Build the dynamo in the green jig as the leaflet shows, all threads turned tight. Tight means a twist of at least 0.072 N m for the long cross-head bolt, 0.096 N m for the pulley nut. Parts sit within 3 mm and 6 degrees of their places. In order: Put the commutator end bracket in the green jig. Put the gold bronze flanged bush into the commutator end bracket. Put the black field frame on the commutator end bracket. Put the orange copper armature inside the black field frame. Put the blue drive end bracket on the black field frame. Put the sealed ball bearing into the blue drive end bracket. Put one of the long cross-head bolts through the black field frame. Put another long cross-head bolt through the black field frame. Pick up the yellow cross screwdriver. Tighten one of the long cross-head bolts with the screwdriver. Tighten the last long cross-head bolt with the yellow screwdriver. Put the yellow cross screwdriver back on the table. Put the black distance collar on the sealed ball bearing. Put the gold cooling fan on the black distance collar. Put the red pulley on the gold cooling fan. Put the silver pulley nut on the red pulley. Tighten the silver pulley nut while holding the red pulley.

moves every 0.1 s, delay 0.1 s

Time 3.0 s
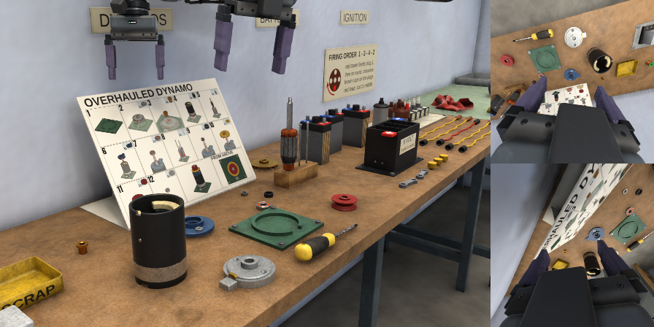C517 R438532512500599485600501508094e516483560 L500520442486599505411490455094e586480482

hold
B500503496
B501511485
B503521470
B504531455
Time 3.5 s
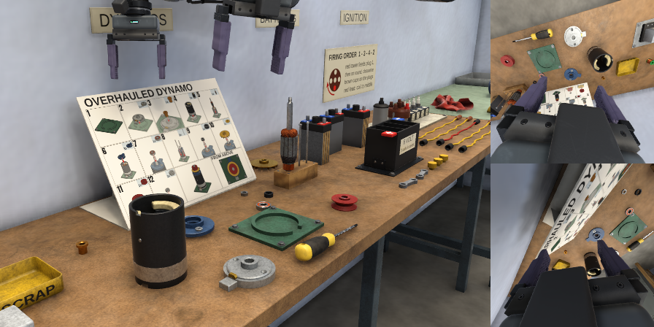C517 R440532515499599485600501503094e521483559 L499520442487599505409490459094e587480478

B506539444
B507544436
B508547431
B508548429
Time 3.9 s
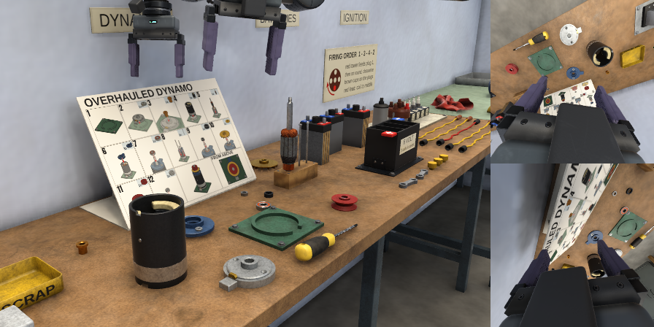C517 R450532524497599485599501484094e538483553 L495520442488599508403490477094e587480461

B507547431
B506543437
B506537447
B504529458
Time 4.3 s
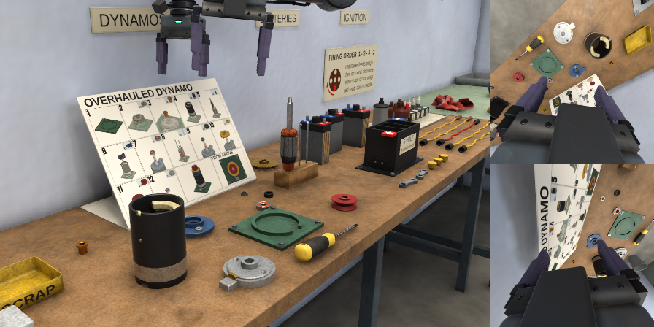C517 R463532532494599486594501466094e554483543 L491520442490599510401490496094e585480443

B503520471
B501509486
B500502494
B499500492
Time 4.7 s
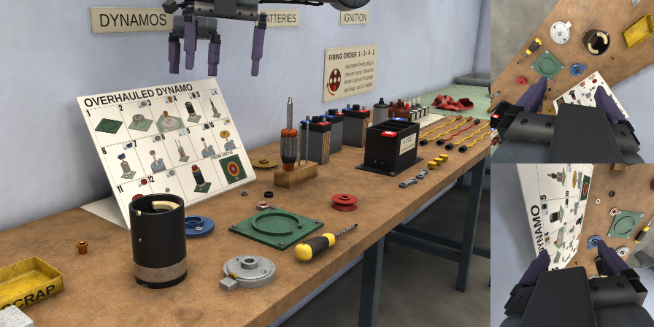C517 R466532534493599487592501460094e559483540 L489520443490599511401490502094e583480439

B498501483
B498503473
B497504464
B496505456
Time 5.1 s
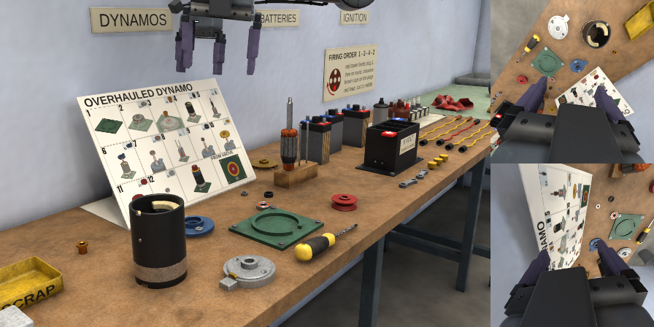C517 R470532541492599487589501455094e561483541 L487520449491599511401490508094e582480439

B496506449
B496506442
B495507436
B494508431
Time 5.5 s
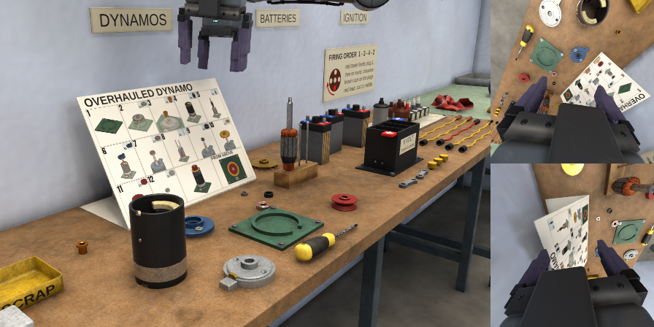C517 R482532559490599489580501441094e572483544 L484520465493599512403490524094e576480439

B494508427
B494508425
B494508422
B494509420
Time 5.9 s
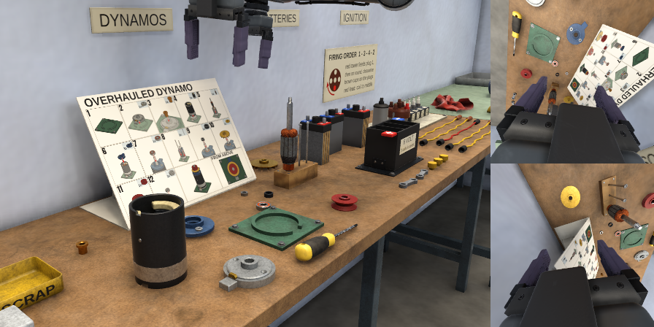C517 R507532582488599491563501422094e591483544 L484520491496599514413490548094e566480443

B494509419
B494509420
B494509421
B494508424
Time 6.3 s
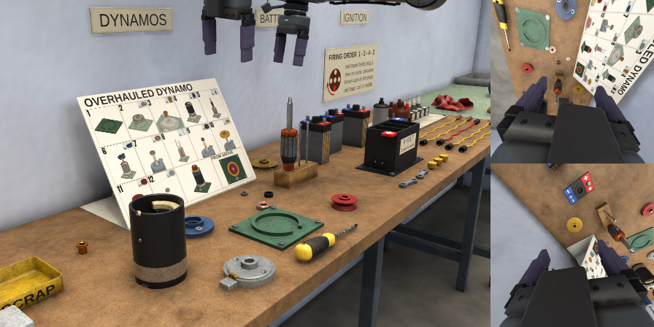C517 R535532597486599495542501409094e607483540 L491520515500599514427490568094e558480448

B494508427
B494507431
B495507437
B496506443
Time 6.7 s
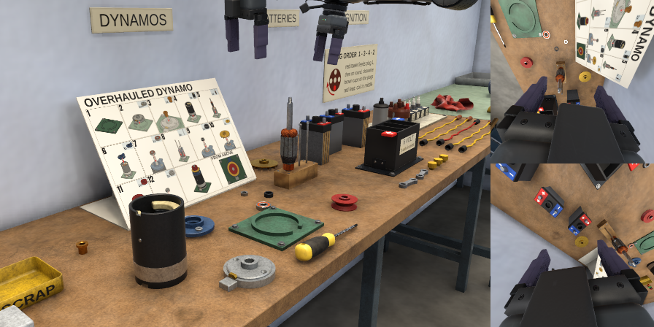C517 R562532605485599498521501402094e620483533 L501520533503599514443490582094e552480454

B496506449
B496505456
B497504464
B498503472
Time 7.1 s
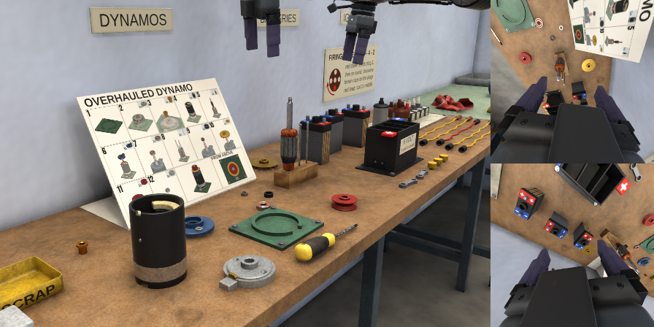C517 R578532606485599500509501400094e626483529 L509520543505599513454490588094e550480458

B499502481
B499501490
hold
hold
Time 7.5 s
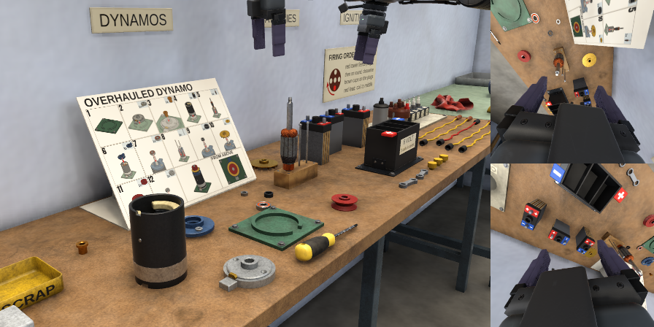C517 R585532606485599501504501400094e629483526 L512520547505599513459490591094e549480460

hold
hold
hold
R499498500500494498500
R498495501500487497500
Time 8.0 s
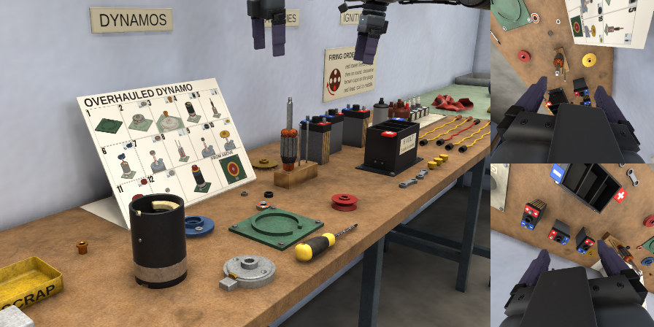C517 R584532606485599501504501400094e630483526 L512520547505599513459490590094e549480460

R497493503501480495500
R496491502502475493500
R496490502502472493500
R496490503503471493500
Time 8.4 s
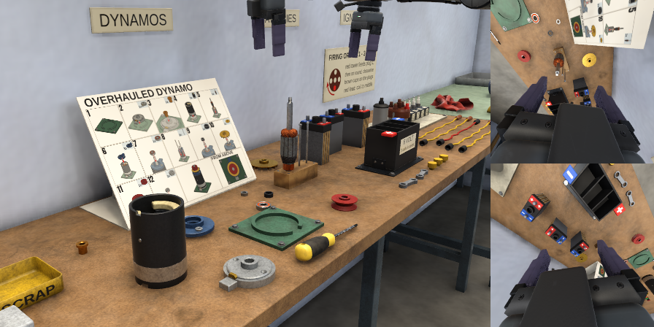C517 R583529607495600499537501407094e635483534 L512520547505599513459490590094e549480460

R495491504504472493500
R496490504504471494500
R495489505505471495500
R494490505506472495500
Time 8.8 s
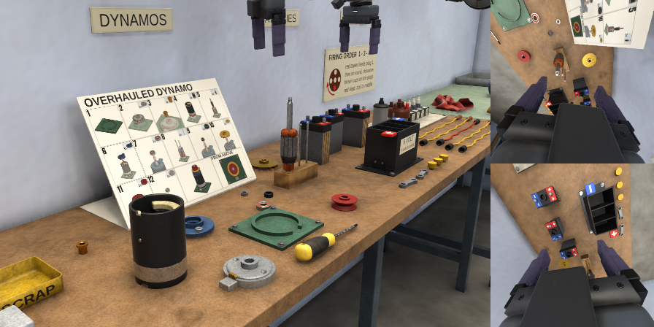C517 R581525609503600504570501428094e638483539 L512520547505599513459490590094e549480460

R494490505506472496500
R493489505507471497500
R493490504507471497500
R493490505507471498500
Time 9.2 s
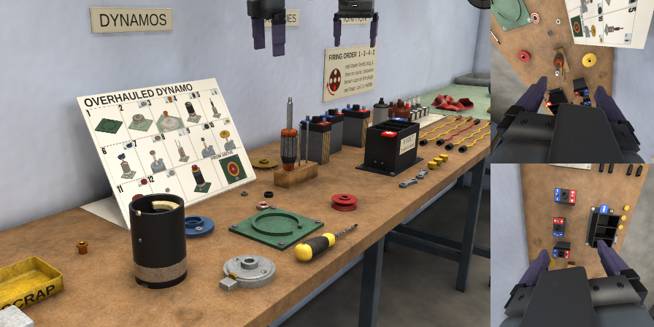C517 R578519611505598518596501471094e643482543 L512520547505599513459490590094e549480460

R492490505508471499500
R492490504508472500500
R492489504508472501500
R491489504507472502500
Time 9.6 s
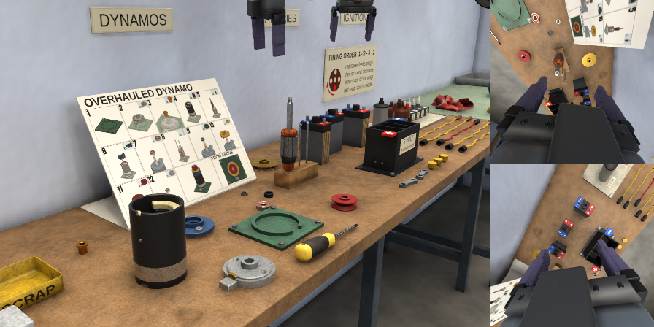C517 R575516613497596528600500509094e645482541 L512520547505599513459490590094e549480460

R491490504507473502500
R492491503506475502500
R494493502505481502500
R495496501503488502500
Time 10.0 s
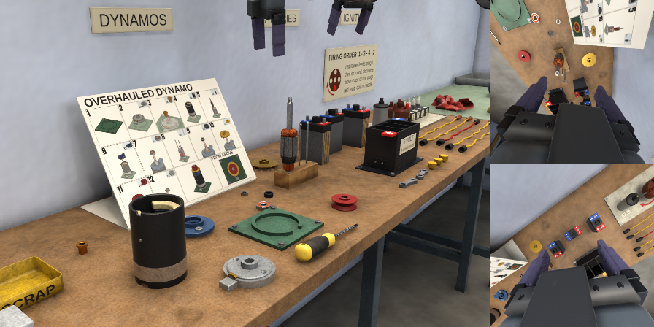C517 R571511614480592534586500552094e640484530 L512520547505599513459490590094e549480460

R498497501502492501500
R499498501501496501500
hold
R499500500500499500500
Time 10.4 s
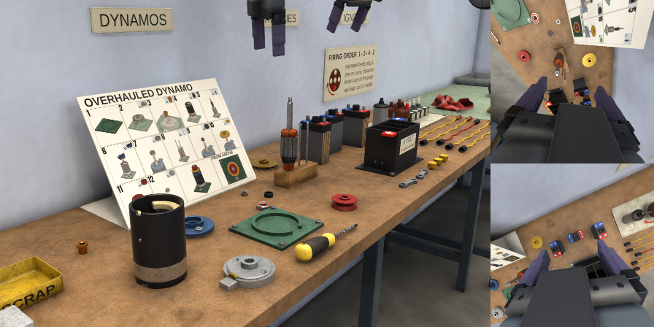C517 R570510615474591534580500560094e636484527 L512520547505599513459490590094e549480460

hold
hold
hold
L498503497500501501500
L492511491500503503500
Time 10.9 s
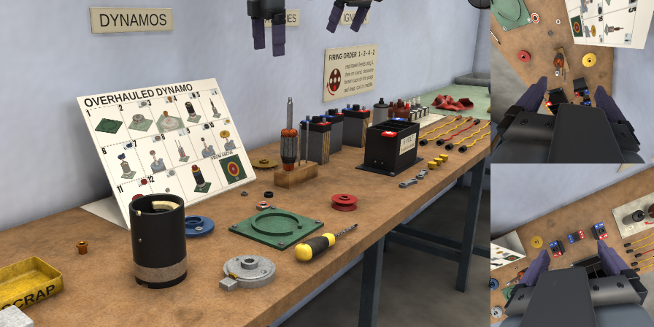C517 R570509615474591534579500561094e636484527 L512520547505599513459490591094e549481459

L485523481500507505500
L478534470499511508500
L472542458498515511500
L468547447498520513500
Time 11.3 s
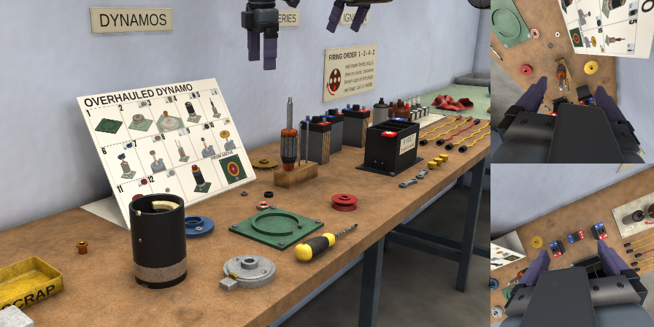C517 R570509615474591534579500561094e636484527 L506529539499599512469488594094e549482452

L468549437498524514500
L469548429497529515500
L472545422496533515500
L478539418496537513500
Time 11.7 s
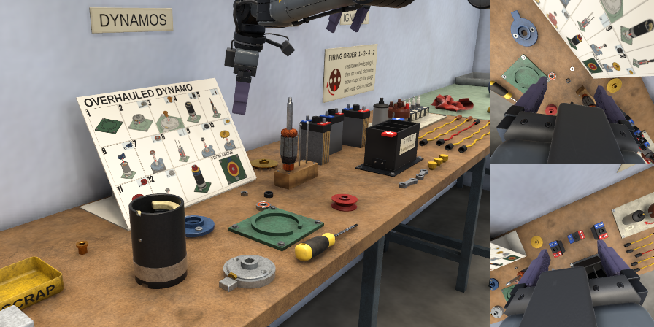C517 R570509615474591534579500561094e636484527 L493551511482598512508489599094e549483428

L485532416495540511500
L492523418496542509500e492472433
R500500500 L499514423497543507500e492467439
L506507428498542505500e490463445
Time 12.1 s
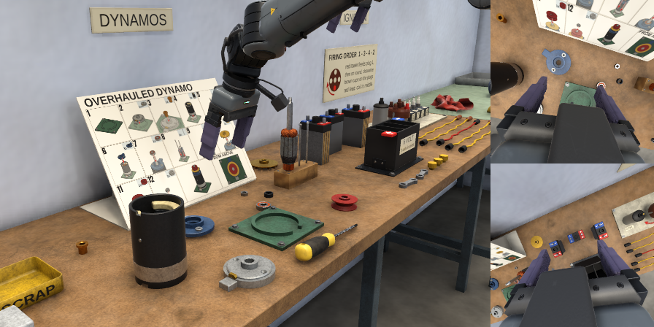C517 R570510615474591533579500561094e636484527 L486565475475595519564502577094e547474398

L511500435499540502500e487461452
L515494442500538500500e485462460
L517490451501534498500e485464468
L518488459501530497500e485468476
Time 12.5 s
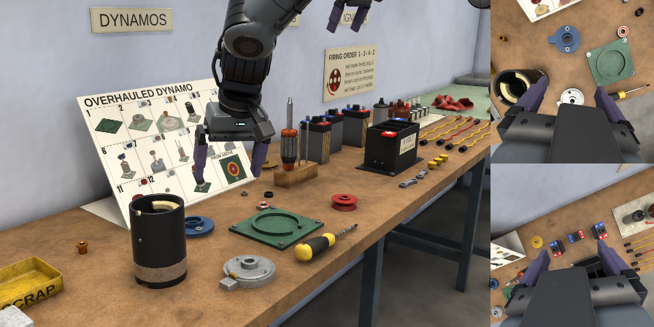C517 R570510615474591533579500561094e636484527 L492565443488594531598506519094e540453373

L516487467502525496500e486472482
L514489475502519496500
L510492483502513497500
L506495491501507498500
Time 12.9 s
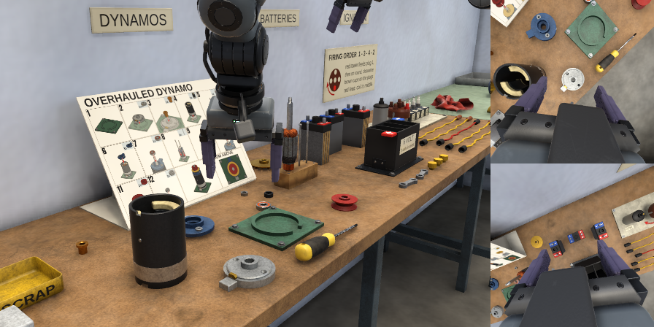C517 R570510615474591533579500561094e636484527 L499560429505594535599501484094e535443367

L502498496500503499500
hold
L500500500
hold
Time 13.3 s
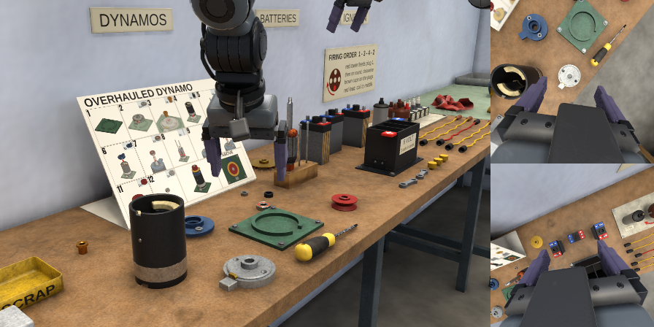C517 R570510615474591534579500561094e636484527 L500559428508593535598500479094e534442366

hold
R500503500e501504501 L500503500e502505500
R500510500e501511501 L500510500e502511500
R500517500e500518501 L500517500e501518500
R500523500e501521501 L500523500e500522501
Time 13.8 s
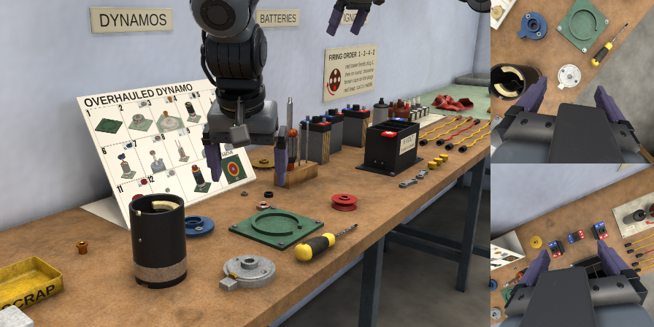C517 R570513615474591534579500561094e636486527 L500562428508593535598500479094e534444366

R500526500e503521501 L500526501e500524502
R501524500e503520501 L500525501e500523502
R500521500e501520500 L500521500e500521501
R500519500e500520500 L500519500e500519499
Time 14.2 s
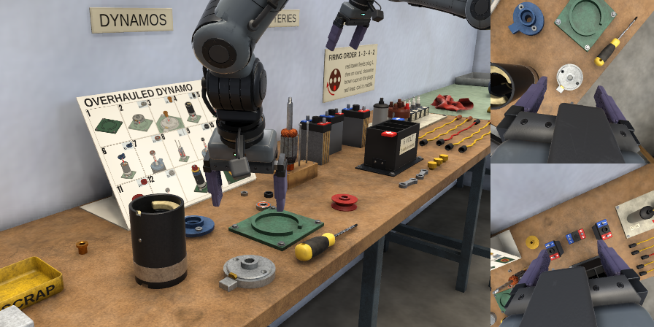C517 R570523615474591534579500561094e637495527 L500573428507593535598500479094e534454367

R500518500e499520500 L500518499e500518499
R500518500e500520500 L500519500e500519499
R500520500e500520500 L500519500e500520500
R500520500e500520500 L500519500e501519499
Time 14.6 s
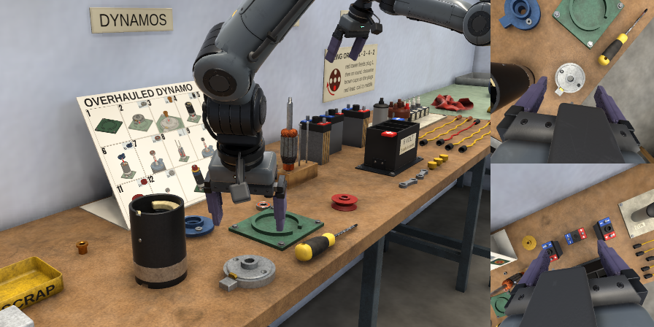C517 R570532615474591534579500561094e637503527 L500581428507593535598500479094e534463367

R500516500e498520500 L500516500e500517498
R500510500e496518499 L500511500e500513497
hold
hold
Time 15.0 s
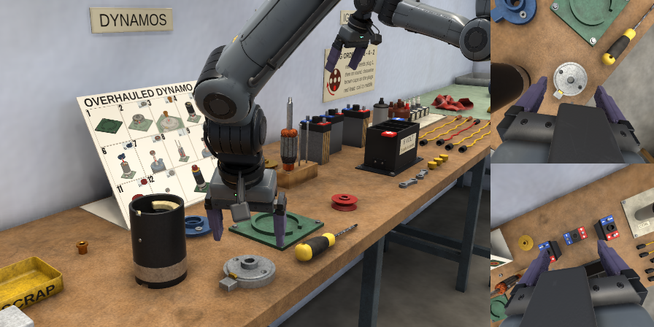C517 R570538615474591534579500561094e636512527 L500587428507593535598500479094e534471366

hold
hold
hold
L500508504500500500460
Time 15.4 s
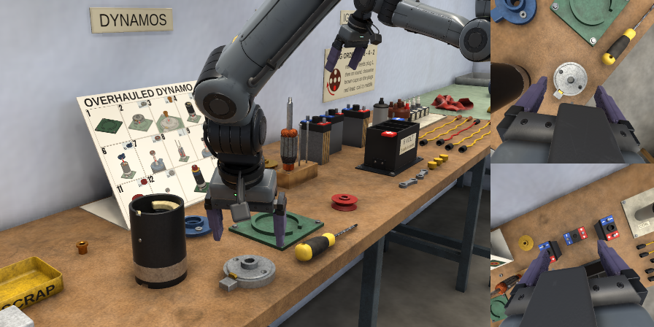C517 R570538615474591534579500561094e636512527 L500587428507593535598500479094e534471366

L501515509500500500460
L502519511500500500460
L501520509
L500518505500500500470
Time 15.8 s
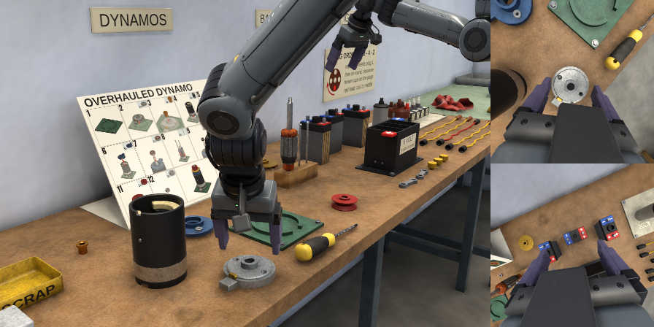C517 R570538615474591534579500561094e636512527 L500595432508593535598500479065e534477371

L500513502500500500460
L500509500500500500460
L500506499500500501463
hold
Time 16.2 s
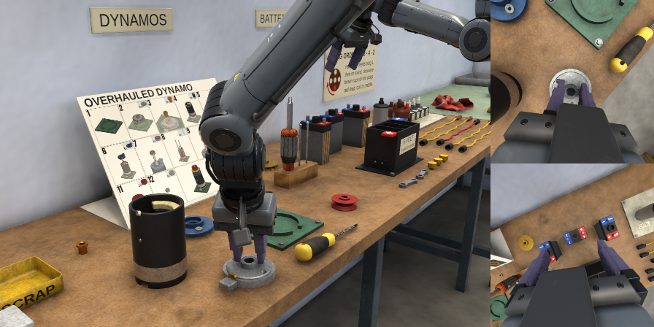C517 R570538615474591534579500561094e636512527 L500598432507593535598500479030e534480373

hold
hold
R500500500 L500495500500498500500
L501485503500496500500
L503481513500488500500
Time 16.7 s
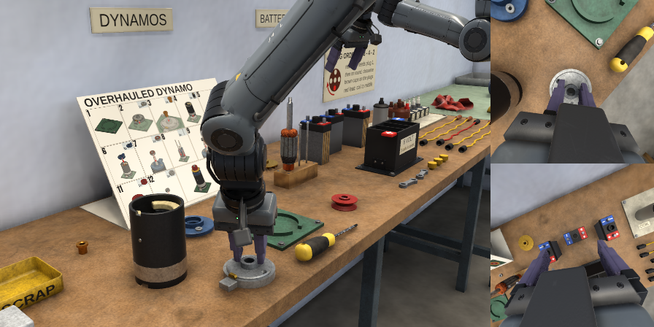C517 R570538615474591534579500561094e636512527 L501597432507593535598500481029e535478371

L505484523500478500500
L508490529500473500500
L507495529500472500500
L506497528500471500500
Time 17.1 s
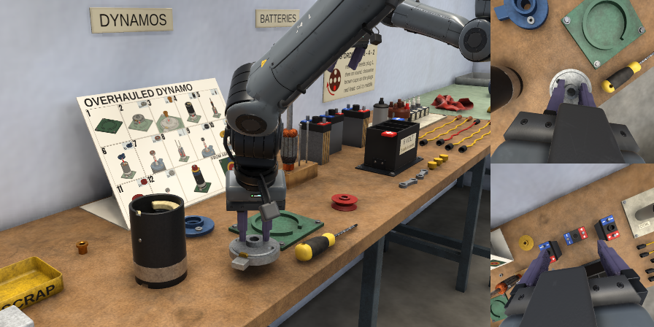C517 R570538615474591534579500561094e636512527 L503592441497593535600500509029e545480371

L507498528500471500500
L509498529500471501500
L508497529500471501500
L508497528501471500500
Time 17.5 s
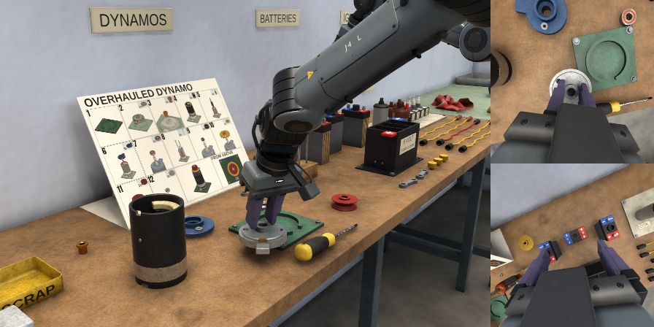C517 R570538615474591534579500561094e636512527 L506591453481594530586501551029e561488378

L508498528501472500500
L508497528500472500500
L508497527500471500500
L508498526500473501500
